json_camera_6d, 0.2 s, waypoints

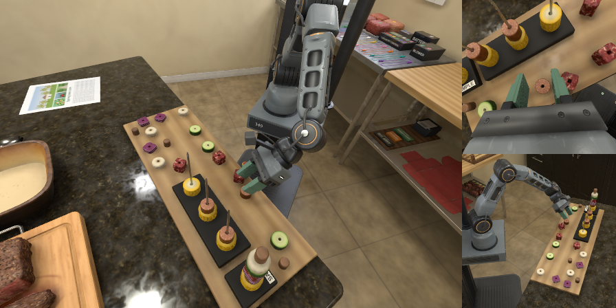R 42 70 577, -73 58 37, -25 -72 65, 42. Base. Camera 552, 5 -68 -74
{"arm": {"position": [0.042, 0.070, 0.577], "rotation": [-0.642, -0.383, -0.664, -0.246, -0.718, 0.651], "gripper": 0.042}, "base": [0.000, 0.000, 0.000]}

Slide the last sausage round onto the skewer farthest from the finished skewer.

{"arm": {"position": [0.039, 0.086, 0.594], "rotation": [-0.643, -0.381, -0.665, -0.246, -0.719, 0.650], "gripper": 0.037}, "base": [0.000, 0.000, 0.000]}
